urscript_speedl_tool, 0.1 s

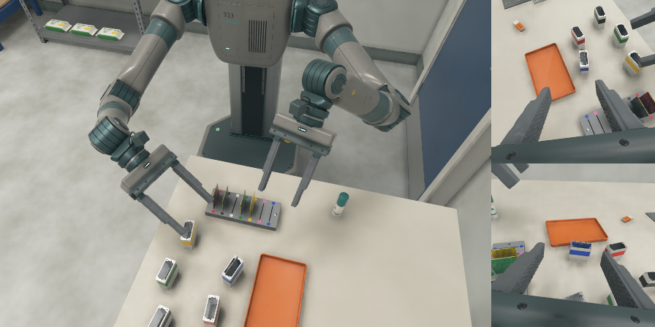R -116 703 382, 72 48 -50, -57 -1 -82, 89. L 75 649 405, -32 76 -56, -87 -1 49, 70. Camera 859, 0 80 60, 100 0 0

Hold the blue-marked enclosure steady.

speedl(in_tool([0.003, 0.043, 0.187, -0.06, -0.20, 0.11]), a=5) # right
rq_move(78) # right
speedl(in_tool([0.080, 0.030, 0.116, -0.07, -0.27, 0.13]), a=5) # left
rq_move(116) # left
